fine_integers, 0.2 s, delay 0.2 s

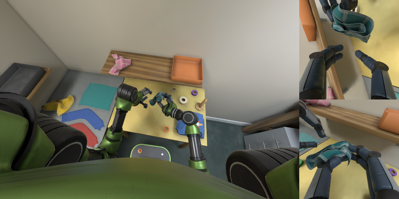R 466 -31 296, 87 38 -32, 46 -86 21, 0, tips 0 -4 142, 12 6 145, -12 5 144. L 461 72 301, 64 -46 -62, -48 39 -78, 28, tips 0 23 145, 12 -22 146, -12 -22 146. Base. Camera 95 8 957, 45 6 -89, 13 -99 0
46562,-3134,29600,-23423,-7801,-17591,0,0,-435,14190,1151,631,14452,-1152,460,14420,46101,7189,30132,-11015,22541,-10740,2829,0,2331,14543,1152,-2208,14642,-1152,-2209,14627,0,0,0

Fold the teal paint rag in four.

46562,-3134,29594,-23424,-7800,-17588,0,0,1046,13384,1151,-674,13825,-1152,-699,13803,46103,7193,30137,-11017,22546,-10735,2893,0,2341,14538,1152,-2276,14646,-1152,-2276,14615,0,-1,5
